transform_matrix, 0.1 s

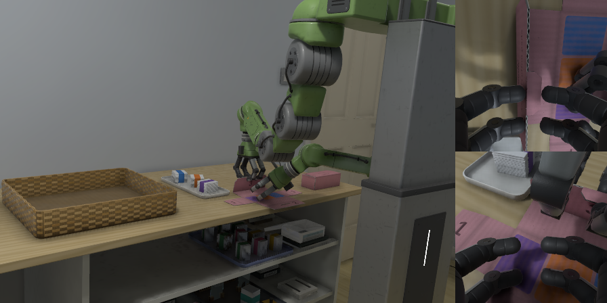R 459 33 817, 63 40 -66, 54 -84 0, 18, tips 18 -17 131, 18 17 131, -18 17 131, -18 -17 131. L 528 13 848, -9 -1 -100, -99 -7 9, 15, tips 18 17 131, 18 -13 130, -18 -13 130, -18 17 131. Base. Camera -723 1012 1242, 80 -57 -18, -57 -82 6
right matrix: 0.560 0.535 0.632 0.459 0.356 -0.845 0.400 0.033 0.748 0.001 -0.664 0.817; gripper: 0.018; thumb: 0.018 -0.017 0.131; index: 0.018 0.017 0.131; middle: -0.018 0.017 0.131; ring: -0.018 -0.017 0.131
left matrix: 0.073 -0.994 -0.086 0.528 -0.997 -0.073 -0.007 0.013 0.001 0.086 -0.996 0.848; gripper: 0.015; thumb: 0.018 0.017 0.131; index: 0.018 -0.013 0.130; middle: -0.018 -0.013 0.130; ring: -0.018 0.017 0.131
base: 0.000 0.000 0.000

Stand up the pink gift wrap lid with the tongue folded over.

right matrix: 0.567 0.534 0.627 0.456 0.358 -0.845 0.397 0.032 0.742 -0.001 -0.670 0.799; gripper: 0.019; thumb: 0.018 -0.017 0.130; index: 0.018 0.018 0.131; middle: -0.018 0.026 0.137; ring: -0.018 -0.033 0.139
left matrix: 0.074 -0.993 -0.092 0.539 -0.997 -0.073 -0.007 0.014 0.000 0.092 -0.996 0.850; gripper: 0.017; index: 0.018 -0.016 0.131; middle: -0.018 -0.016 0.131; ring: -0.018 0.018 0.131
